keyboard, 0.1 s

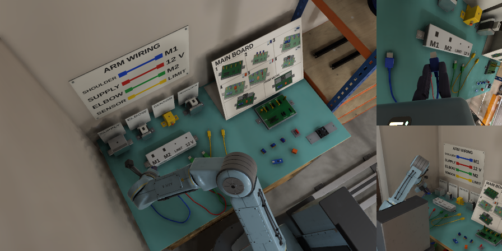R -143 1187 301, 7 79 61, 43 -57 70, 16. Base. Camera 1306, -1 93 38, 100 1 0

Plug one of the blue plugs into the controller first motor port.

> a3 r2 w9 k3 q4 l6 x16
